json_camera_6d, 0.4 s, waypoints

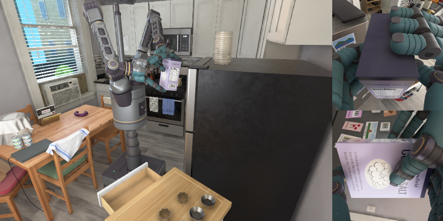R -2 -256 1205, 92 1 38, 15 -93 -33, 202, tips 0 -120 231, 37 118 234, 0 118 234, -37 118 234. L 25 -282 1218, 24 76 -61, -93 -1 -38, 69, tips 0 50 232, 37 -48 235, 0 -48 235, -37 -48 235. Camera 1769, -1 -92 -39
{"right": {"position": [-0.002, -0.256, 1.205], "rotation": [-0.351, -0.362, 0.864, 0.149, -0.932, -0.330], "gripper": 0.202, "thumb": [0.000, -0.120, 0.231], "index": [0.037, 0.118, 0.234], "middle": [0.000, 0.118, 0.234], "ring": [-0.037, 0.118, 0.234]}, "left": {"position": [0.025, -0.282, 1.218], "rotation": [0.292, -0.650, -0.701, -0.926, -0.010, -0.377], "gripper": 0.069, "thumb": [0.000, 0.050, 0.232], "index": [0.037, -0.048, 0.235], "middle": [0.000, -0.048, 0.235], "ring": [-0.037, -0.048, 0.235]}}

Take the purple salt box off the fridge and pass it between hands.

{"right": {"position": [0.000, -0.257, 1.207], "rotation": [-0.348, -0.366, 0.863, 0.159, -0.930, -0.331], "gripper": 0.192, "thumb": [0.000, -0.113, 0.233], "index": [0.037, 0.110, 0.236], "middle": [0.000, 0.110, 0.236], "ring": [-0.037, 0.110, 0.236]}, "left": {"position": [0.024, -0.285, 1.218], "rotation": [0.293, -0.653, -0.699, -0.926, -0.011, -0.377], "gripper": 0.055, "thumb": [0.000, 0.031, 0.227], "index": [0.037, -0.037, 0.233], "middle": [0.000, -0.037, 0.233], "ring": [-0.037, -0.037, 0.233]}}
